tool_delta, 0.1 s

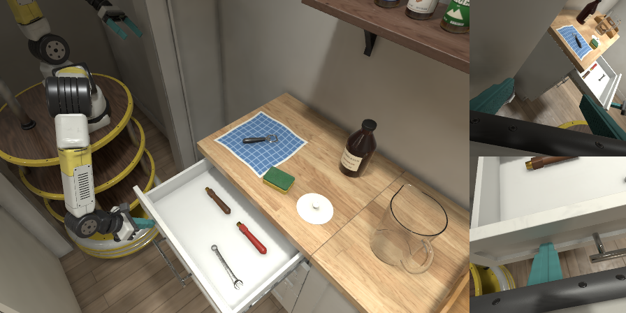R -324 977 544, 50 77 40, 62 0 -78, 0. L -467 655 1295, 69 57 -45, -26 -38 -89, 110. Camera 1018, -2 75 66, 100 2 0

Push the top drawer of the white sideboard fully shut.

R529500523500501500501 L500500500500500500500
